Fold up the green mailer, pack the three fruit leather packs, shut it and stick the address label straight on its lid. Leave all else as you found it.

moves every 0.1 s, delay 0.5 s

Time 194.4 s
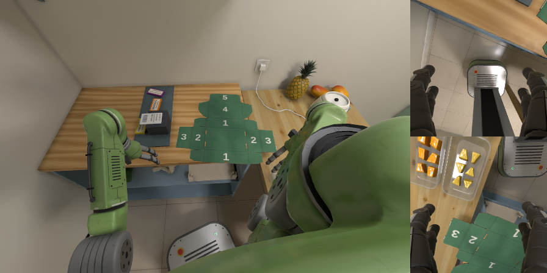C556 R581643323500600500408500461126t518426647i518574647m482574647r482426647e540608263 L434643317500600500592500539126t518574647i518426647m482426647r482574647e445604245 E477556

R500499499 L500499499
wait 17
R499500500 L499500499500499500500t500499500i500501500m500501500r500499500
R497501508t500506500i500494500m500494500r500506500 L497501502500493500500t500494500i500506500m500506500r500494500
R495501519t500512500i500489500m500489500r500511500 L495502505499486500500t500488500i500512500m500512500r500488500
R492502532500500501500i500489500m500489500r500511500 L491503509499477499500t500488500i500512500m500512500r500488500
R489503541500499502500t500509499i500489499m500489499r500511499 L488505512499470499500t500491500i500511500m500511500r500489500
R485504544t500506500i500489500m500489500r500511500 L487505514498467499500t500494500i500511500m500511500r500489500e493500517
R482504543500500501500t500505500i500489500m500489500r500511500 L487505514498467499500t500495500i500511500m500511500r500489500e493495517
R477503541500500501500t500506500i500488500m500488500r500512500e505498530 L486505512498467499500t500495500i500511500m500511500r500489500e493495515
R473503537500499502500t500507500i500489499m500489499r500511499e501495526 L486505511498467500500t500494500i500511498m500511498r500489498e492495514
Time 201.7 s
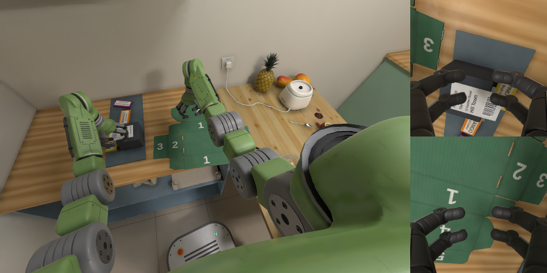C556 R481658394487599494411486456034t518475630i518525631m482525631r482475631e516598325 L399658354513599506411514457034t518525630i518475630m482475630r482525630e423607280 E477556

L499499497500500500500 B504496474
L499499497 B502498488
hold
hold
hold
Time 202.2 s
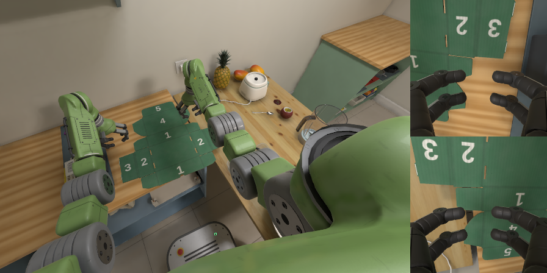C556 R480658394487599494411486456034t518475630i518525631m482525631r482475631e516598325 L399658354513599506411514456034t518525630i518475630m482475630r482525630e422607280 E477556

hold
hold
hold
hold
hold
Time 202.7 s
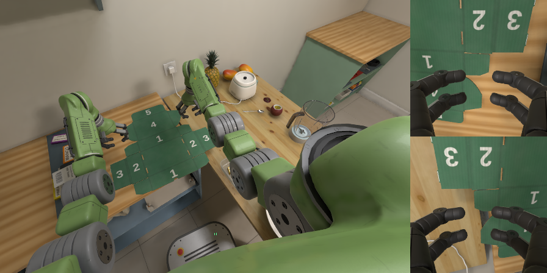C556 R480657394487599494411486456034t518475630i518525631m482525631r482475631e516598326 L399658354512599506411514456034t518525630i518475630m482475630r482525630e423607281 E477556

hold
R500503498e499503502 L500504499e499503502
R501512499e499511502 L501512499e499511502
R501520499e499518502 L501519499e499518502
R501523499e499520502 L500522499e499521502
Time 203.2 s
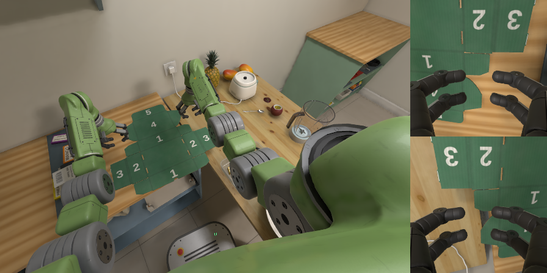C556 R480658394487599494411486456034t518475630i518525631m482525631r482475631e516598325 L399658354513599506411514456034t518525630i518475630m482475630r482525630e423607280 E477556

R500522499e499521502 L500523499e499521501
R500518498e499520502 L500518499e499520502
R500510498e499512502 L500510498e499512502
R501503498 L501502498
hold
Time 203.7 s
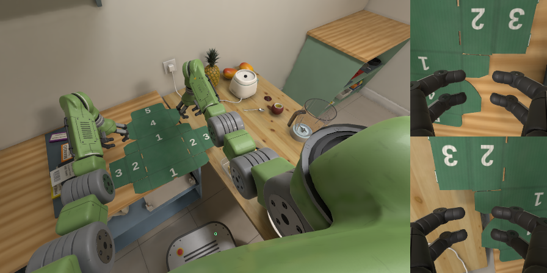C556 R480658395487599494411486456034t518475630i518525631m482525631r482475631e516598326 L399658354513599506411514456034t518525630i518475630m482475630r482525630e423607281 E477556

hold
hold
hold
E508500
E532500
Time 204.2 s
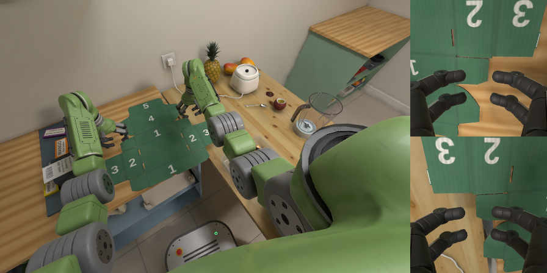C556 R480657394487599494411486456034t518475630i518525631m482525631r482475631e516598325 L399657354513599506411514456034t518525630i518475630m482475630r482525630e423607280 E477556

E564500
E592500
E602500
E592500
E563500
